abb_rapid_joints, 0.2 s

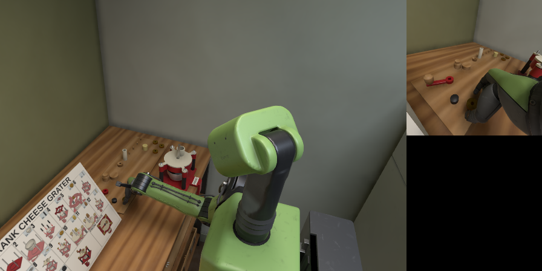R joints 13 29 84 -67 79, 567 -429 895, 35 13 -93, 34 -94 0, 28, tips 15 17 124, 15 77 125, 6 43 74, -10 41 66. Torso joints 795. Base. Camera 77 369 1849, 18 -81 -56, -96 -27 9
MoveAbsJ [13.3,28.9,84.5,-67.0,78.6], vmax, fine, tool0;
g_MoveTo 28.4;
Set_thumb [14.8,16.7,124.3];
Set_index [14.8,76.7,125.2];
Set_middle [6.2,43.5,74.2];
Set_ring [-9.8,40.5,66.2];
Set_torso [794.5];
Set_base [0.0,0.0,0.0];

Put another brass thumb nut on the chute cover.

MoveAbsJ [12.8,28.6,83.0,-64.5,78.0], vmax, fine, tool0;
g_MoveTo 28.7;
Set_thumb [14.7,16.4,124.3];
Set_index [14.7,76.8,125.2];
Set_middle [6.0,43.5,74.0];
Set_ring [-9.8,40.5,65.7];
